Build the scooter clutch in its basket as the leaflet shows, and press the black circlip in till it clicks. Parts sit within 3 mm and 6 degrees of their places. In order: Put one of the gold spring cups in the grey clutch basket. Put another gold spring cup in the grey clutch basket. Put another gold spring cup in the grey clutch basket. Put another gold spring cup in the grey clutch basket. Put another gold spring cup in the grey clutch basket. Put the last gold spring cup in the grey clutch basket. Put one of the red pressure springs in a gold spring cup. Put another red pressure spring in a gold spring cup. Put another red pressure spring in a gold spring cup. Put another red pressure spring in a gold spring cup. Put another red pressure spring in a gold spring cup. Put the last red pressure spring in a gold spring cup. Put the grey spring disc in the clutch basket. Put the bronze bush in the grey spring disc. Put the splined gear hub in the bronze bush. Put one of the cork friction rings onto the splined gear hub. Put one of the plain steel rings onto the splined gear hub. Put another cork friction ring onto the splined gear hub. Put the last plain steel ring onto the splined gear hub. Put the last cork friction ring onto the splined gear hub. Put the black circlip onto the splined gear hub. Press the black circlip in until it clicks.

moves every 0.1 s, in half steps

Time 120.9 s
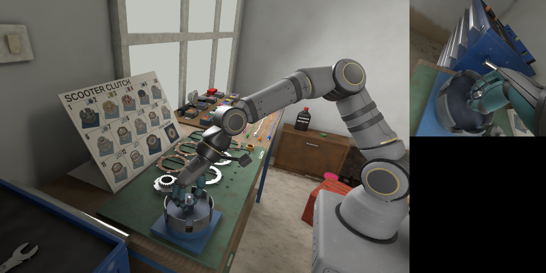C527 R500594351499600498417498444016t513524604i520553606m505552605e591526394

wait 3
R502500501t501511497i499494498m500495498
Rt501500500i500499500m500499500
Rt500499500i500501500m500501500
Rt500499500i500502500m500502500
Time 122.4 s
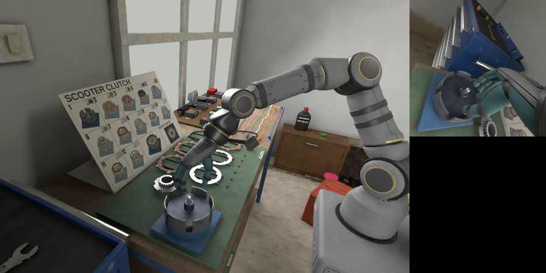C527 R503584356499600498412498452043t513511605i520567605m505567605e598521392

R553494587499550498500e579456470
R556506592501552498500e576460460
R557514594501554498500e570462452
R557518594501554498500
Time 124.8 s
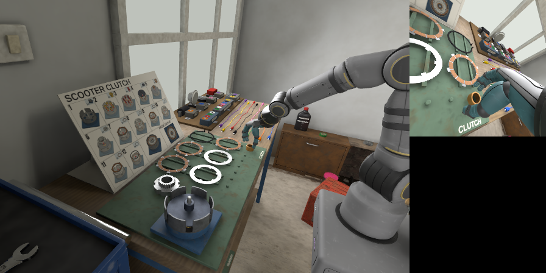C527 R555599443499600500466500594044t513511605i520568605m506568605e608510366

R529510554500528500500
R517506531
hold
hold
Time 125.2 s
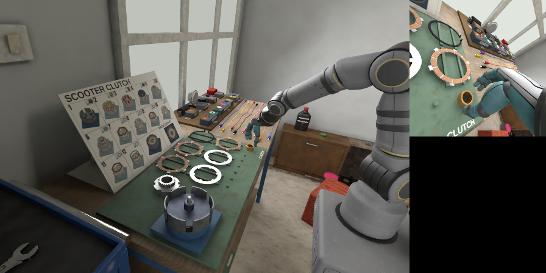C527 R558600448499600500475500597044t513511605i520568605m506568605e603512367

hold
hold
R499510504
R498522507
R500532506
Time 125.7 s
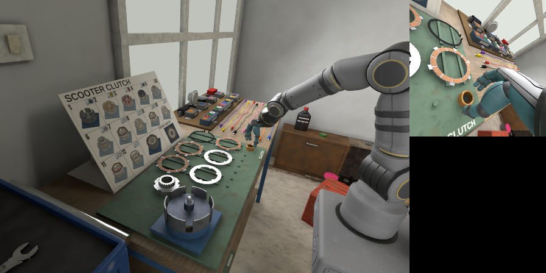C527 R558602448499600500475500597044t513511605i520568605m506568605e601512367

R499534504t500504500i500497500m500497500
R501530502t500506500i500495500m500495500
R501522502t500506500m500495500
Rt500505500i500495500m500495500
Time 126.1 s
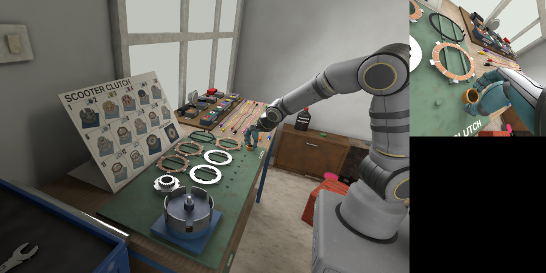C527 R558606449499600500475500597036t513515605i520564605m506564605e598514368

R500506500t500505500i500495500m500495500
Rt500504500i500495500m500495500
Rt500503499i500499500m500498499
Rt500507499i500498500m500497499
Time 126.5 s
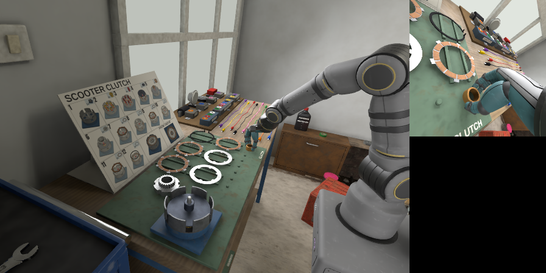C527 R558607449499600500475500597028t513519605i520560605m506559605e598514368

Rt501511497i499496499m500496498
Ri499495499
Rt501511498i499493499m500494499
Rt501510498
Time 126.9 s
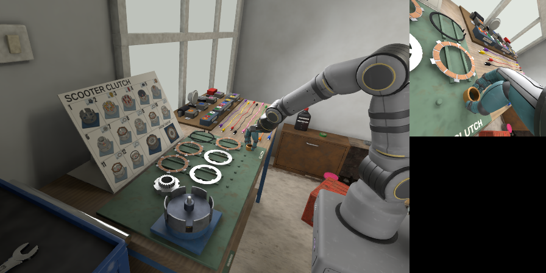C527 R558607449499600500475500597026t513521604i520560605m506558605e598514368

R498496501
R498482501
R496464495
R489450482
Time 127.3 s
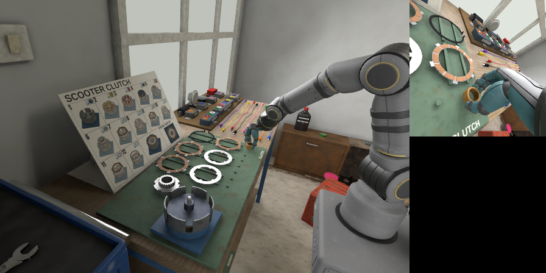C527 R558605449499600500475500597026t513520604i520559606m506558605e599513368

R478444465
R462446438
R448452417
R438462397
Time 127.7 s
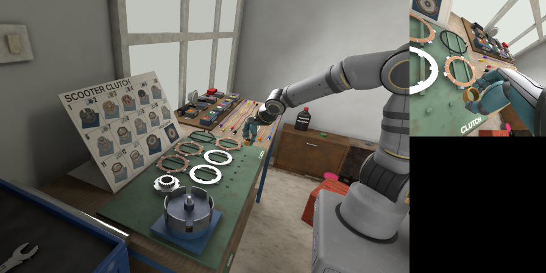C527 R552595439499600500475500597026t513520604i520559606m506558605e605511362

R431470386
R427474379
R424476376
R424476374
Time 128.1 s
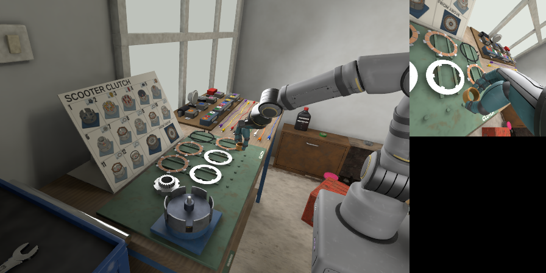C527 R542592423499600500475500597026t513520604i520559606m506558605e607511353

R424478376
R424478376
R427480377
R426480375499500498500
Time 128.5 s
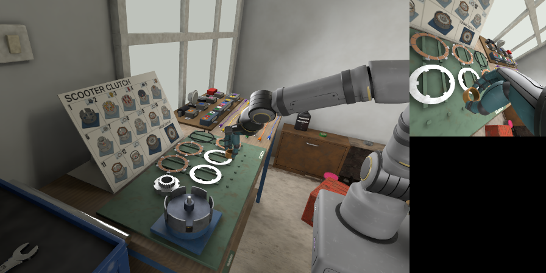C527 R529588401499600500475499597026t513520604i520559606m506558605e605514344

R427478377
R424478376
R425478378
R427480377498500501500
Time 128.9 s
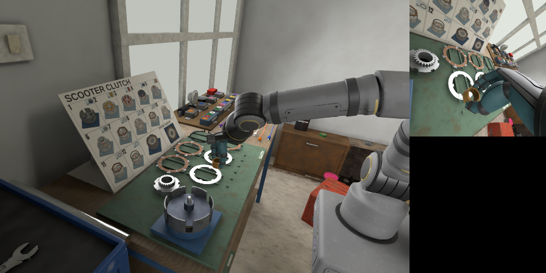C527 R517584381500600501475499597026t513520604i520559606m506558605e601519336

R427480377e461540463
R427484379e456544467
R428488381e450548470
R436500395e451550474
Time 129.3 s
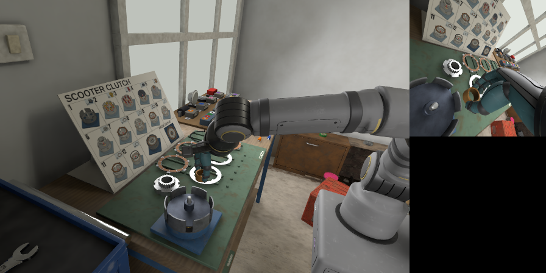C527 R506582362500600500476500597026t513520604i520559606m506558605e594525330

R447512411e456548477
R462528438e466540482
R477536461e477530485
R488532480e487518491
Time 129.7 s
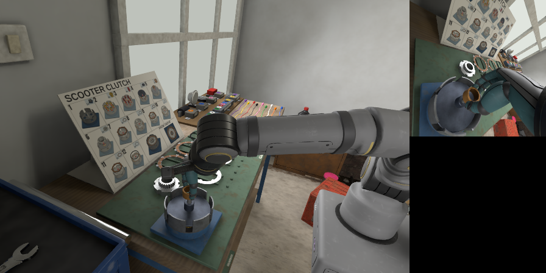C527 R500586351500600500475500597026t513520604i520559606m506558605e588532326

hold
hold
hold
hold
hold
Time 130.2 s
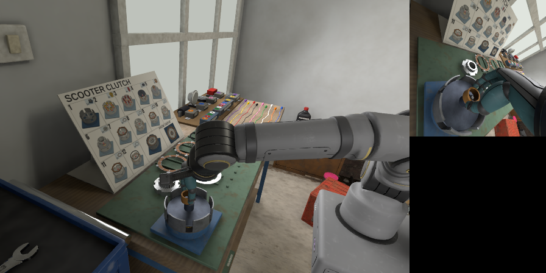C527 R500588351500600500475500597026t513520604i520559606m506558605e587533326

R504500501503500503500
R508502500506500507500
R508508500
R506512500
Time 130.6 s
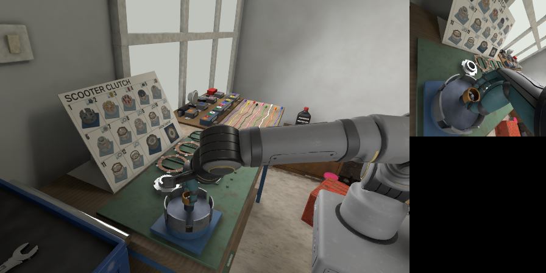C527 R500588350497600502475498597026t513520604i520559606m506558605e589533324

R503516503502500501500
R501520502
R501520502
R501520502
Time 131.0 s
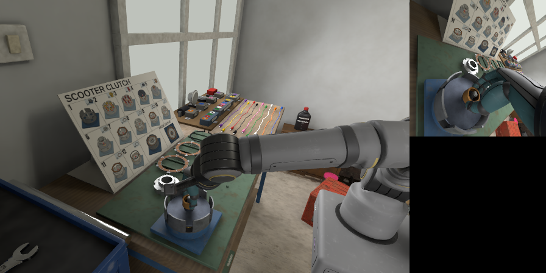C527 R501592350497600503475496597026t513520604i520559606m506558605e589534323

R501518502
R501514502
hold
hold
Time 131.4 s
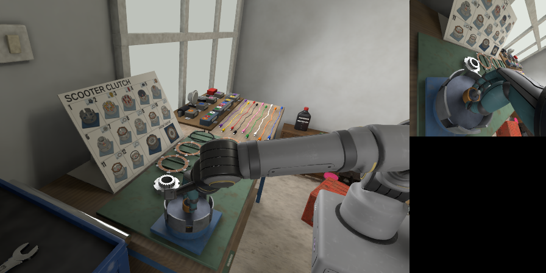C527 R501594350497600503475496597026t513520604i520559606m506558605e589535323

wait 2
R501500502t501505499i500497499m500498499
Rt501500500i500499500m500499500
Rt500499500i500501500m500501500
Rt500499500i500502500m500502500
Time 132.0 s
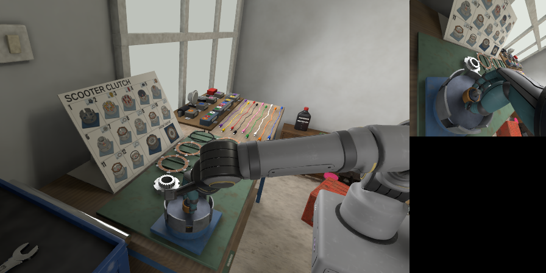C527 R501594350497600503475496597027t513519605i520560606m506558605e589535323

Rt500498500i500503500m500503500
R499494502t500501500i499500500m500500499
R499474504t500495500i500505500m500505500
R498450507t500490500i500509500m500510500
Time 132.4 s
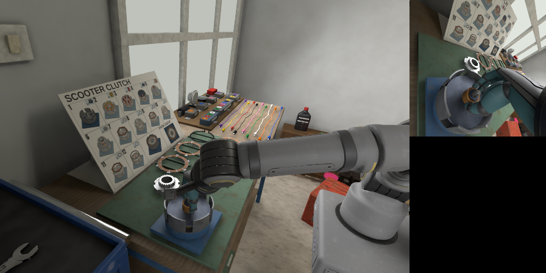C527 R501593351497600503475496597031t513518605i520562606m506561605e589535323

R492442517500498500500t499484500i500515500m500516500
R484448531499496498500
R472468555499492498500
R459490578497490497500
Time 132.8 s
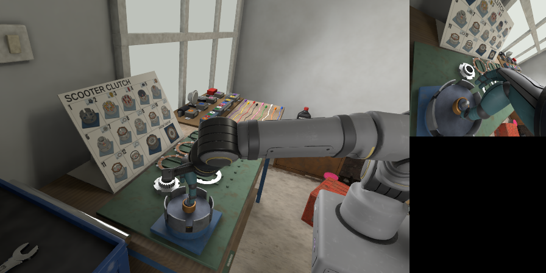C527 R499585354497600503474496596060t512503605i520576606m506576605e588533326

R448512599497486497500e451506549
R440528614497484497500e441514558
R437540619498482499500e436520563
R439548616498482499500
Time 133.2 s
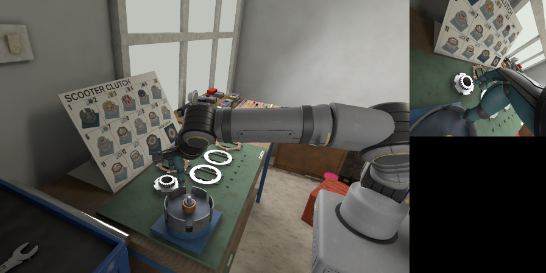C527 R490588370499600501466499594062t512502605i520577606m506576605e579535334

R449554595498484499500
R463554570498488499500
R481540543
hold
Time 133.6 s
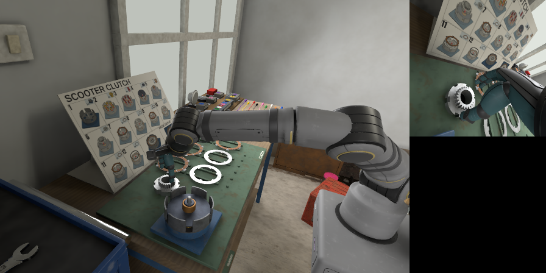C527 R483596382501600500459500591062t512502605i520577606m506576605e572540341

R496508509
hold
hold
hold
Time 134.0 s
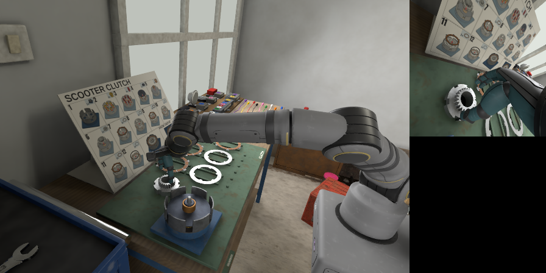C527 R482598383500600500459500591062t512502605i520577606m506576605e571540341

R502510501
R502522499
R502530499
R500532500t500502500i500499500m500497500
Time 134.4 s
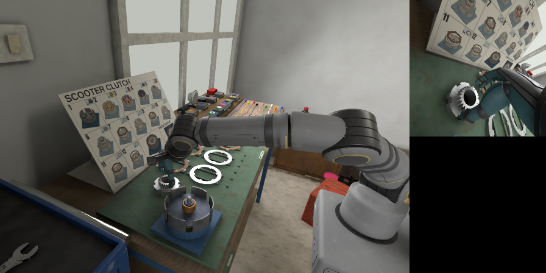C527 R483601383500600500459500591062t512502605i520577606m506576605e571541341

R501526502t500508500i500493500m500495500
R501520502t500510500i500490500
Rt500504500m500495500
Rt500503500i500497500m500495500
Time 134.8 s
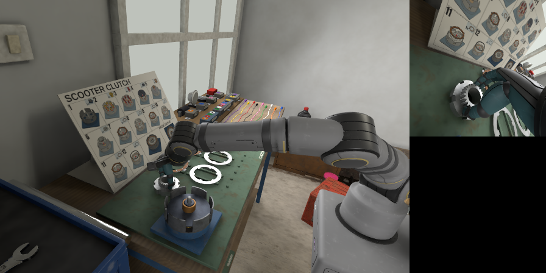C527 R483604383500600500459500591048t512509605i520568606m506571605e570542340

Rt500499500m500498500
Rt501510499i500496499m500497499
Rt502521496i499489498m499492498
Rt502528494i499485498m499488498
Ri499486498
Rt502527493i499483497m500487497
hold
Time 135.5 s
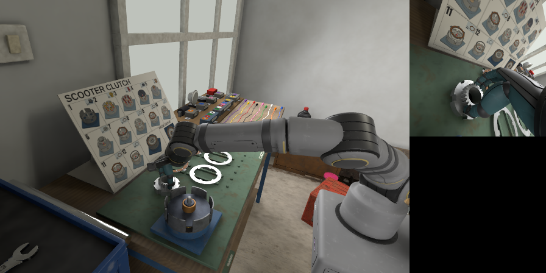C527 R483604383500600500459500591042t512512604i520567605m505567605e570542340

R501496502
R501478502
R500456500
R504432493500496500500
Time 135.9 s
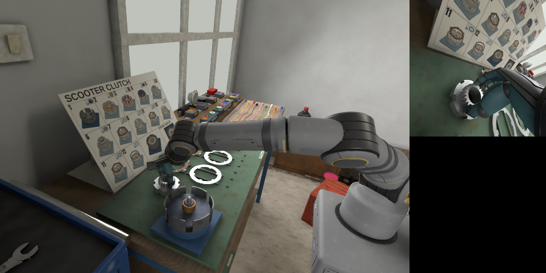C527 R483602383501600500459500591041t512512604i521566605m505567605e571542340

R512420482501490502500
R524412458500478500500
R536414436500466500500
R548418412500458500500
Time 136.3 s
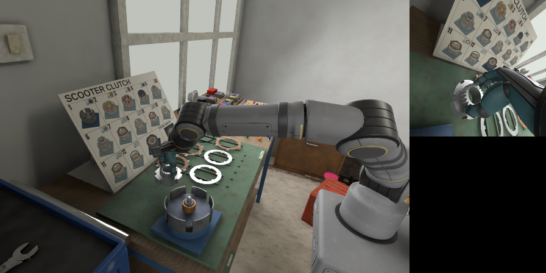C527 R485590378500600500451500587041t512512604i521566605m505567605e577534339

R559428397500452500500
R563440389500452500500
R562454392499454498500
R553474407498460499500e576452506
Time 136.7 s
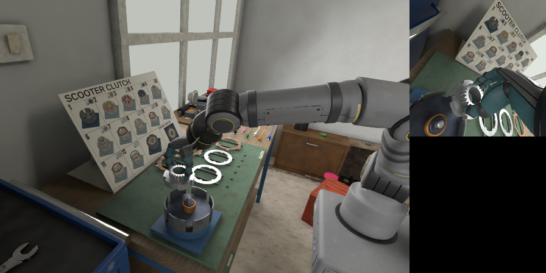C527 R494580361500600501430499572041t512512604i521566605m505567605e592523335

R543496424498468499500e556466509
R530520450e532482504
R517538471500490500500e514496496
R509534487
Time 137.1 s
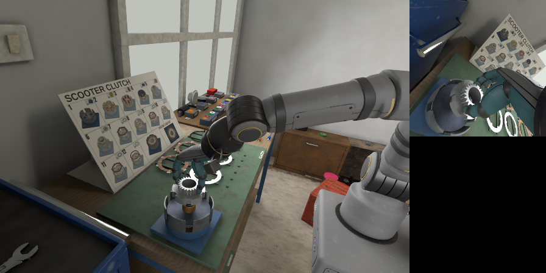C527 R500582351500600500421500561041t512512604i521566605m505567605e599519336

R503520497500498500500
hold
hold
hold
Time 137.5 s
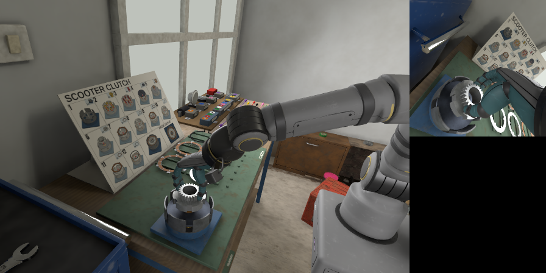C527 R500585351500600500421500561041t512512604i521566605m505567605e599519336

hold
R501498502
R501500502
R502504501
R503508503
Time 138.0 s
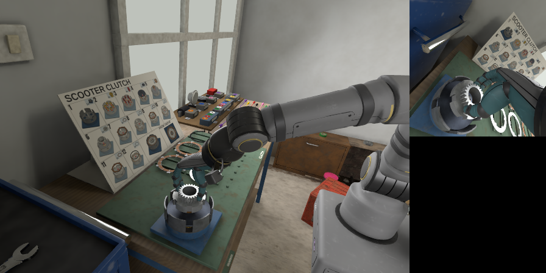C527 R500585350500600500421500561041t512512604i521566605m505567605e599520335

R501512504
R501516504
R501516502
R501516502
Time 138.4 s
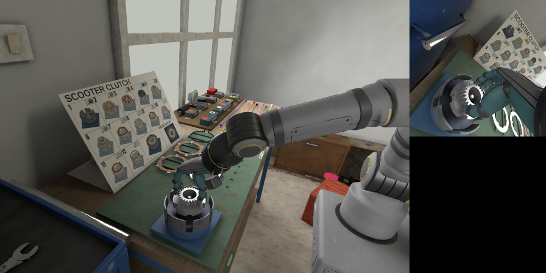C527 R500588351500600500421500561041t512512604i521566605m505567605e598520335

R501512502
R501510502
hold
Rt503528493i497484497
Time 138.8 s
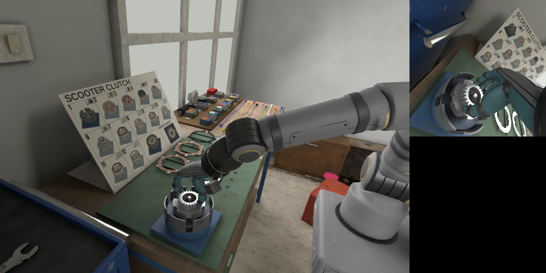C527 R500591351500600500421500561041t512512604i521566605m505567605e598521334

hold
hold
R501500502t502521496i499487498m500491498
Rt501507499i500496499m500497499
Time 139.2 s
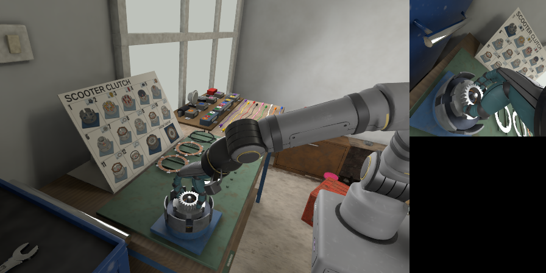C527 R500591351500600500421500561042t513512604i520567605m505567605e598521334

R501500502t500499500i501500500m500501500
Rt500499500i500501500
Rt500499500i500502500m500502500
R501496502t500499500i500503500m500502500
R501486504t500494500i500506500m500506500
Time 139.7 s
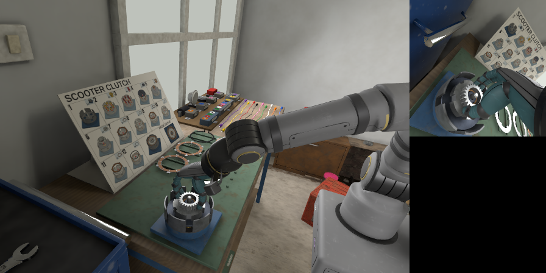C527 R500591350500600500421500561047t513509605i520569605m505569605e598521334

R501474504t500492500i500507500m500507500
R501466504t500495500i500504500m500505500
R501464502i500501500m500501500
R500472500t500501500
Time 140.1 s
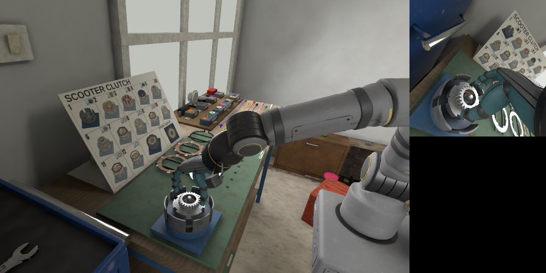C527 R500587351500600500421500561059t513503605i520575605m505575605e599520335

hold
R501492502
hold
hold
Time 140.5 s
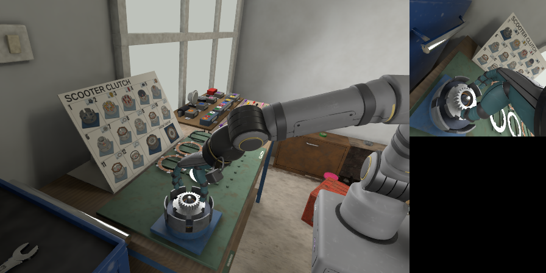C527 R500585351500600500421500561057t513504605i520574605m505574605e599520335

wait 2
Rt500499500i499502500m500496499
Rt500494500i497507500m499482492
Rt500489500i494512500m499466474
Rt500487499i494512499m500469465
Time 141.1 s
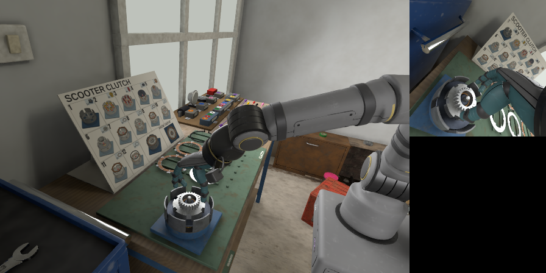C527 R500585351500600500421500561057t513499605i518581606m504556597e599520335

Rt500490498i495508498m501480466
hold
hold
Rt500499500
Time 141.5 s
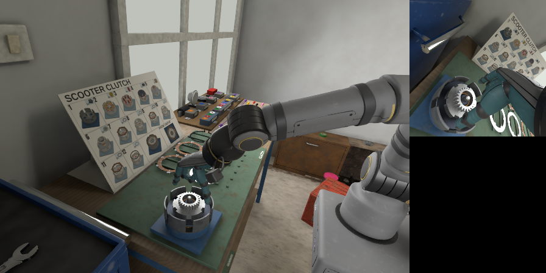C527 R500585351500600500421500561059t513490603i513586605m505536563e599520335

Rm500500499
hold
hold
R496502522502498499500t500503501i500497501
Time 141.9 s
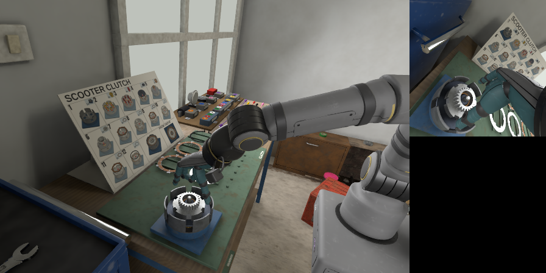C527 R500585351500600500421500561059t513489603i513586605m505536563e599520335

R489506544502496499500t500508501i500491500
R482516578499492498500t500511501i500488500
R475524604500490500500t500512500
R471530622498488501500t500512500i500497500
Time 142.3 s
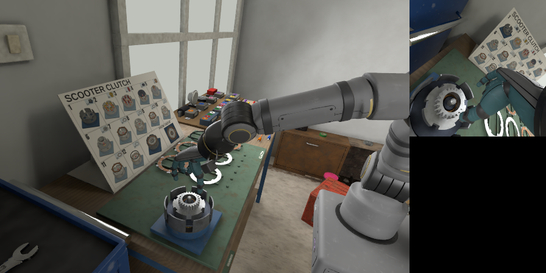C527 R498587360501600501419500558043t513500605i513574605m505536563e596520338

R468534631500486500500t500505500i500496500e448510545
R467536636500486500500i500498500e442518545
R467536638500486500500t500506500i500491500m500500499e437526544
R468536640499486502500t500502500i500499500m500500499e435532549
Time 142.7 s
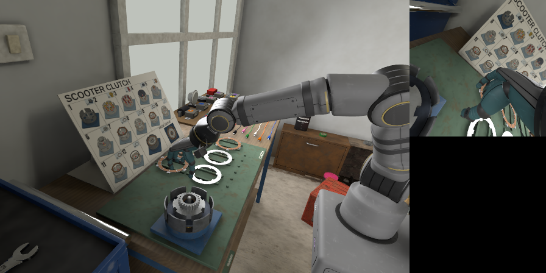C527 R493592380501600501415501552035t513506605i513571605m505536562e587522345

R468536640499486502500t500506500i500493500e434540553
R467536638501486502500t500499500i500503500m500500501e433546558
R470536631501486502500t500499500m500500501e433552560
R473532613501488502500i500504500e443550555
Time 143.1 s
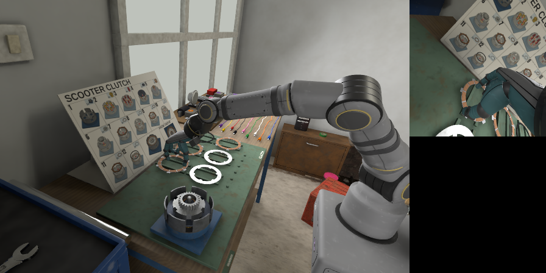C527 R487599403501600500411501545032t513508605i513570605m505536563e576529354

R479526591501490502500e455546548
R487516559
hold
R497502513
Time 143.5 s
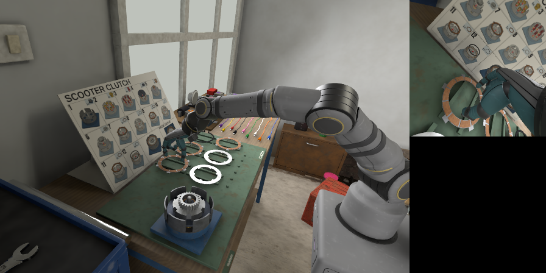C527 R485601413500600500409500542033t513508605i513571605m505536563e571535360

hold
hold
hold
R498510501
R496520501
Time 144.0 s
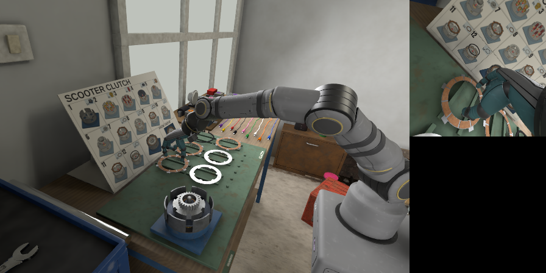C527 R484602413500600501409500542033t513508605i513571605m505536563e571535360

R496528501e486518495
R498530501e485518492
R500526500e487518491
R500520500t500497500i500503500e490514492
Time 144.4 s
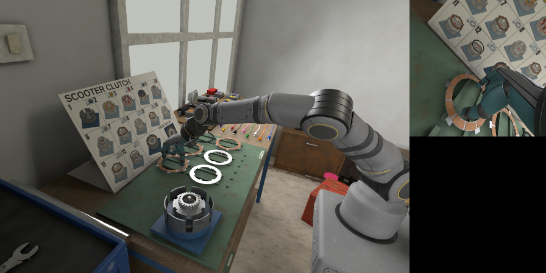C527 R484607413500600500409500542033t513508605i513571605m505536563e569537359

R501516502t500492500i500509500e492512492
R501510502t500490500i500511500e494510493
Re496506495
Rt500491499i500508499
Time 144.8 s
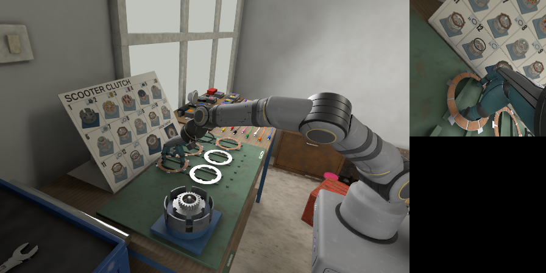C527 R484608413500600501409500542038t513505605i513575607m505536563e568539358

Rt500489499i500510499
Rt500488498i500511498
Rt500486498i500512497
Rt500485497i500513496
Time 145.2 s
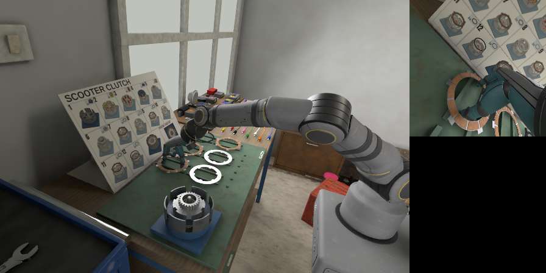C527 R484608413500600501409500542039t513504606i513575608m505536563e568539358

R500496500t500493499i500509498m500500499
R502486499t500496499i500508498m500500498e500502492
R503474495e502500483
R506462484500498500500i500507499m500500498e505496474
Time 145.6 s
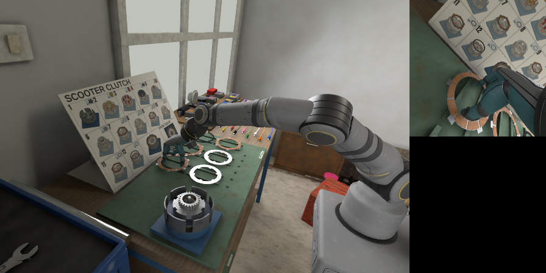C527 R484606412500600500409500542038t513505605i513576607m505536561e568539357

R512452461498496501500e517480462
R517446433498492501500
R524446406498488501500i500505499m500500499
R530450384498486501500
